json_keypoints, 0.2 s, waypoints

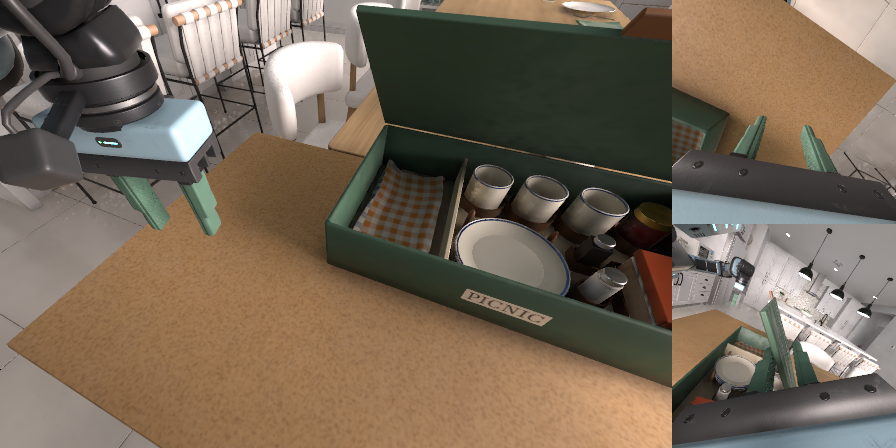R 439 -499 287, 43 90 4, 66 -35 66, 24. L 446 162 172, 0 0 -100, 14 99 0, 49. Base. Head 0 48. Camera 241 0 391, 67 0 -74, 0 -100 0
{"right": {"points": [387.2, -607.2, 282.1, 424.1, -491.4, 272.0, 453.6, -506.7, 301.5]}, "left": {"points": [446.3, 161.5, 292.1, 450.6, 196.2, 172.3, 441.2, 127.8, 172.0]}, "base": [0.0, 0.0, 0.000], "head": [-0.002, 0.839]}

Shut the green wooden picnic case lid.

{"right": {"points": [371.7, -601.1, 271.0, 408.5, -485.4, 258.8, 435.5, -499.0, 291.0]}, "left": {"points": [446.2, 161.6, 292.2, 450.5, 196.3, 172.3, 441.2, 127.9, 172.0]}}
